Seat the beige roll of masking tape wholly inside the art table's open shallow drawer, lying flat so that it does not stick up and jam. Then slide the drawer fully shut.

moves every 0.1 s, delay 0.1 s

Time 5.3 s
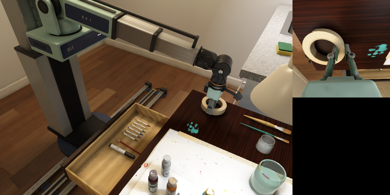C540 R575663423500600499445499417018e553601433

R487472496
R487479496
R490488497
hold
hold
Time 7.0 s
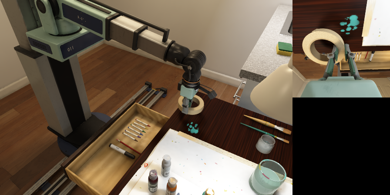C540 R540655413500600500445500417018e516594425

R432502473
R433502470
R434503467
R436504464
R438505461
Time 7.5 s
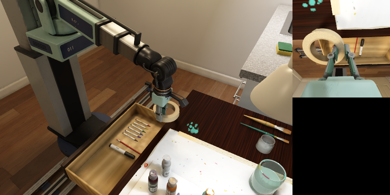C540 R512656401500600500445500417018e492594416

R440506458
R442507455500500500500
R444508453
R445509451
R446510451
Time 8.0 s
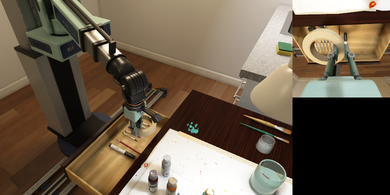C540 R490659385501600500445501417018e475596404

R448513451
R450519453
R456529458
R463540465
R473550475
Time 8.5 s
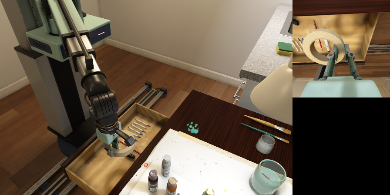C540 R468667364501600500445501417018e456605384

R483555483
R491556491
R496553496
R498543499
R500532500
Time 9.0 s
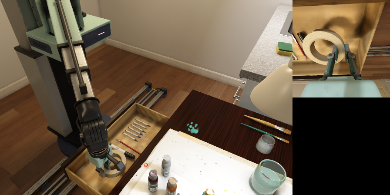C540 R462687358500600500445500417018e453620379

R500521500
R500514501501500500500
R500508500
hold
hold
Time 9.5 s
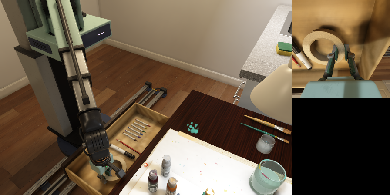C540 R462697358500600500445500417018e453629379

R500501500500500500524
hold
hold
hold
R500499500
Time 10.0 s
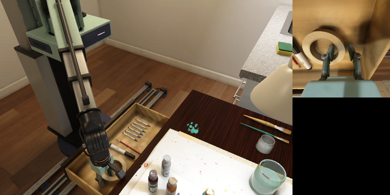C540 R462697358500600500445500417042e453629379

R500494500
R500485500
R499470501
R497456503
R489448511
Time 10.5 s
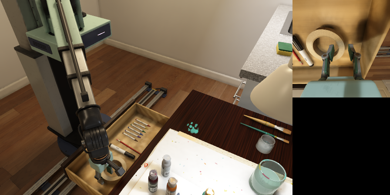C540 R462689358500600500445500417042e453622379

R480448521
R468460533
R459473543
R453485548
R450491551
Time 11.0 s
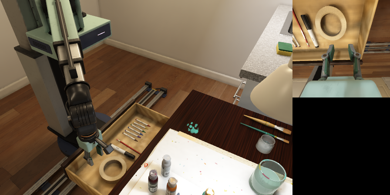C540 R451674369501600500445501417042e445609389

R451495551
R453498549
R460507541
R470518531
R482533519
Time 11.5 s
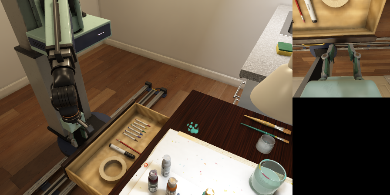C540 R432673388501600500445501417042e427606409

R493542508
R499540502
R501531500
R501518500
hold
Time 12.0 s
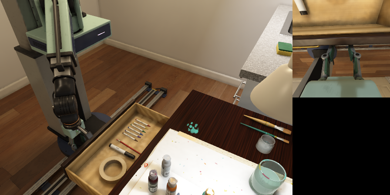C540 R429688391500600500445500417042e424618412

R500503500
hold
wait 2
R503500498
R507500495
R512500492
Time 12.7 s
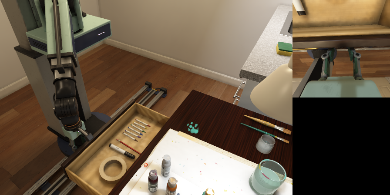C540 R430689391500600500445500417042e425620412

R516501489
R520501487498500498500
R524502484496500494500
R532502479492499489500
R539503474490499486500
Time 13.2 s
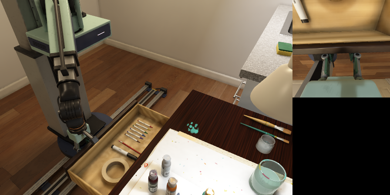C540 R437689386503600498445500417042e429620409

R546504469488500483500
R550504466488500482500
R552504465487500481500
R553504464487499481500
R553504465487500480500
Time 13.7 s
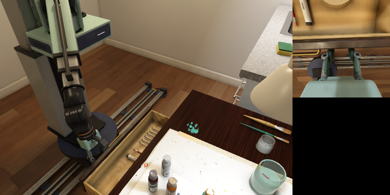C540 R455690374526595482445499417042e433623405

R553505465487500480500
R552505465487500481500
R551504465488500481500
R548504467488500483500
R544504470490500484500
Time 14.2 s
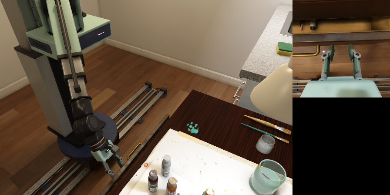C540 R477692360550580466445500417042e440633400

R535503476492500487500
R526502482494500490500
R518501488
R512501492498500497500
R509500494
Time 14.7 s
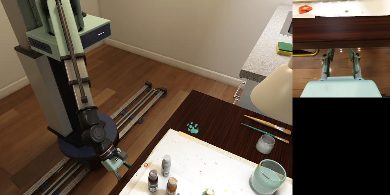C540 R489693352561568459445500417042e446641395

R507500496
R506500496
R508500495
hold
hold
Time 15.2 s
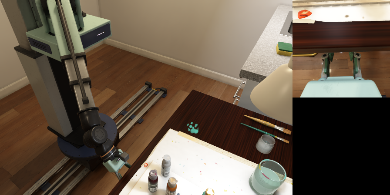C540 R490693351561568459445500417042e447641394

hold
R504498497
R500496500
R491490506
R481483513499500499540
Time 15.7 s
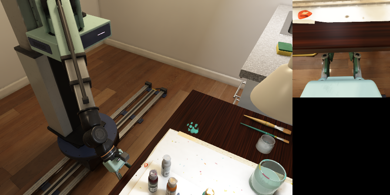C540 R490693351561568459445500417042e447641394

R469477521500500499540
R463473525500500500540
R463472525500500500540
R468474522500500500535
R476479517500500500500
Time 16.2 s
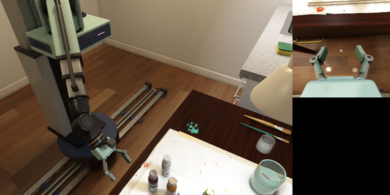C540 R476682360562567459445499417090e435631404

R484486511
R491492506
hold
hold
hold
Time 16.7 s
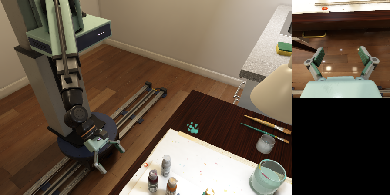C540 R472678363562567459445500417096e431627407

hold
hold
hold
hold
hold
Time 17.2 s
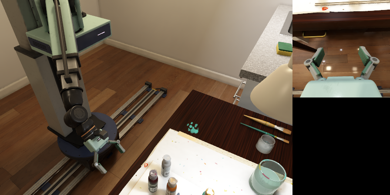C540 R472678363562567459445500417096e431627407

hold
hold
hold
hold
hold
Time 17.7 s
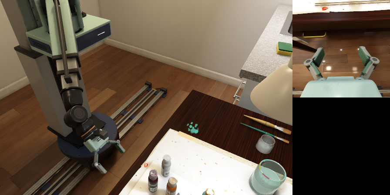C540 R472678363562567459445500417096e431627407

done
